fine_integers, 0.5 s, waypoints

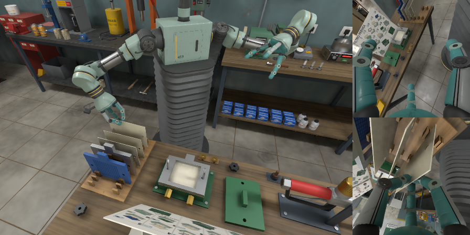R 369 -432 185, 27 39 -88, -81 59 1, 0, tips 0 -9 146, 6 4 146, -6 4 146. L 434 218 403, 14 -78 -61, -98 -18 0, 142, tips 0 82 147, 71 -41 147, -71 -41 147. Base. Camera 1038 -381 747, -72 24 -66, 32 95 0
36883,-43174,18473,-12178,24010,3203,8,0,-934,14616,574,420,14600,-638,424,14578,43415,21796,40323,18443,-15383,9052,14210,0,8201,14657,7110,-4104,14652,-7109,-4105,14653,0,0,0

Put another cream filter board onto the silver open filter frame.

47729,-26642,25643,-12713,21848,-1103,0,0,-99,14247,-354,-264,13960,341,-152,13931,43435,21831,40314,18429,-15370,9066,14210,0,8202,14656,7111,-4105,14652,-7110,-4106,14652,16,15,3
